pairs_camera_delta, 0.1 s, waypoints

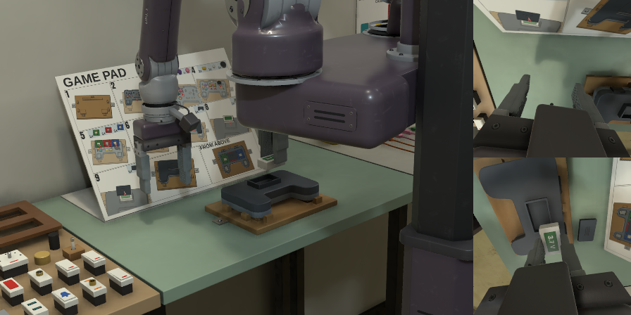R 74 -6 1430, 4 94 34, -63 -24 74, 29. L -134 45 1346, 4 95 31, 86 -19 48, 72. Base. Camera 546, -4 -95 -32

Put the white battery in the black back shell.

R: position x=-15 y=+15 z=-28 rotation rx=-1.2 ry=+0.3 rz=+0.3 grip=-7 | L: position x=+0 y=+0 z=+0 rotation rx=+0.2 ry=+0.3 rz=+0.2 | base forward=+0 left=+0 turn_left=+0.1
